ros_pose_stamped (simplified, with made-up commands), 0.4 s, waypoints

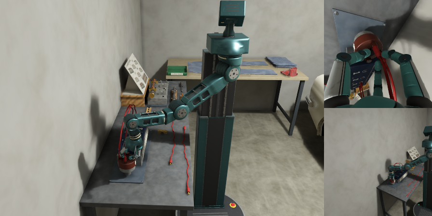R 241 -563 173, -27 -44 -85, -24 -83 51, 29, tips 0 -30 152, 17 10 152, -16 9 152. Base. Camera 1476 -385 1069, -90 2 -44, 2 100 -1
pose: {position: {x: 0.2406, y: -0.5631, z: 0.1734}, orientation: {x: 0.950, y: -0.153, z: -0.104, w: 0.250}}
gripper: {position: 0.0285}
thumb: {thumb_x: 0.0000, thumb_y: -0.0295, thumb_z: 0.1521}
index: {index_x: 0.0166, index_y: 0.0096, index_z: 0.1524}
middle: {middle_x: -0.0164, middle_y: 0.0095, middle_z: 0.1521}
base: {forward: 0.0000, left: 0.0000, turn_left: 0.000}

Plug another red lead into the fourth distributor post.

pose: {position: {x: 0.2631, y: -0.5232, z: 0.1809}, orientation: {x: 0.927, y: -0.217, z: -0.053, w: 0.301}}
gripper: {position: 0.0293}
thumb: {thumb_x: 0.0000, thumb_y: -0.0303, thumb_z: 0.1514}
index: {index_x: 0.0166, index_y: 0.0096, index_z: 0.1523}
middle: {middle_x: -0.0176, middle_y: 0.0104, middle_z: 0.1519}
